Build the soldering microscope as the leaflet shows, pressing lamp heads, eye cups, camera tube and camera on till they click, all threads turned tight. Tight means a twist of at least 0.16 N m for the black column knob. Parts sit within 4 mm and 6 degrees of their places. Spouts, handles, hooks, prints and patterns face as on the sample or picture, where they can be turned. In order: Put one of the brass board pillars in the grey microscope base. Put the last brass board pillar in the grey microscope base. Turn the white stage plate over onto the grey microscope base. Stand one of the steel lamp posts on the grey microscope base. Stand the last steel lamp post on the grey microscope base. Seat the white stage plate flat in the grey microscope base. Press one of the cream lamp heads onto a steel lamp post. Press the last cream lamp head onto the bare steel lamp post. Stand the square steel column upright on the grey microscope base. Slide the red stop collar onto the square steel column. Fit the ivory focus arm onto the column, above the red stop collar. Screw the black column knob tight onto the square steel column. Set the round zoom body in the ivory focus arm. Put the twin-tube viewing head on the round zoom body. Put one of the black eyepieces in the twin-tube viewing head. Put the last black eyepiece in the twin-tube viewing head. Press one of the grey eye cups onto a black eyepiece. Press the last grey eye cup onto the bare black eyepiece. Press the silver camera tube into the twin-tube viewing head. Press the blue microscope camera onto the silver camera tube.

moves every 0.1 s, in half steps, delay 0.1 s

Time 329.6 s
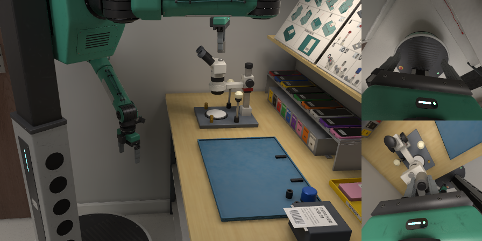C525 R539589617506600501472503404031e555530525 L441714603499600500568501427111e396608666

R501540523
R502540504
R500524500
hold
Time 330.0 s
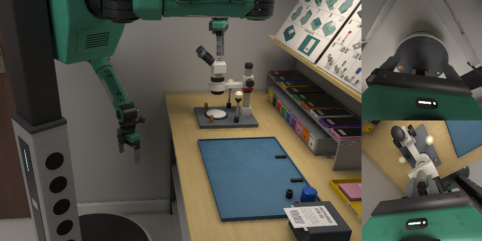C525 R539596624506600502472504404031e554534532 L441714603499600500568501427111e396608666

hold
hold
R499498499
R499502499
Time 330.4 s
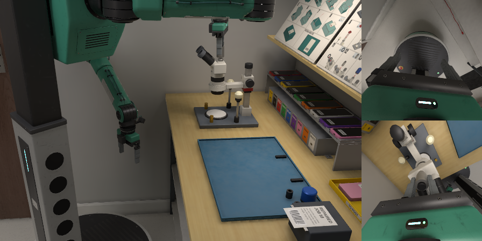C525 R539597624506600502472504404031e554534532 L441714603499600500568501427111e396608666

R499504499497502500500
R499506499
R499508501500500500500
R499510499
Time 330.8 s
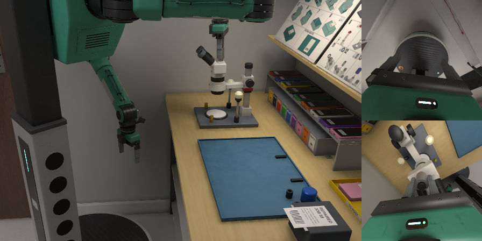C525 R540599624506600501472503404031e553535533 L441714603499600500568501427111e396608666

R499506499
hold
hold
hold
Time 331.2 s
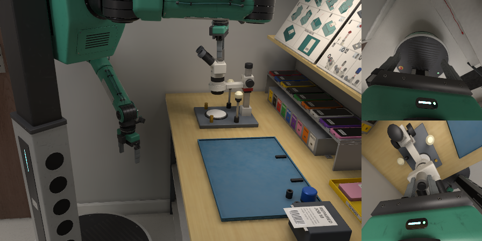C525 R540600624506600501472503404031e553536532 L441714603499600500568501427111e396608666

R497502500
R499506499
R499508499
R499508499
